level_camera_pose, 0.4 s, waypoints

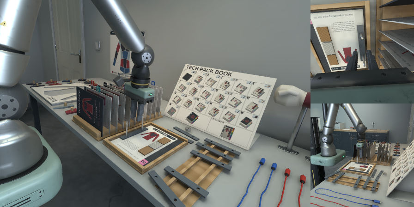R -50 261 593, -5 100 5, -74 -8 67, 22. Camera 349, 3 33 95, 100 -8 0
R488565398495600505426492567022

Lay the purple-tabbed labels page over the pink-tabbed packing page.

R487544401492599509407489536019
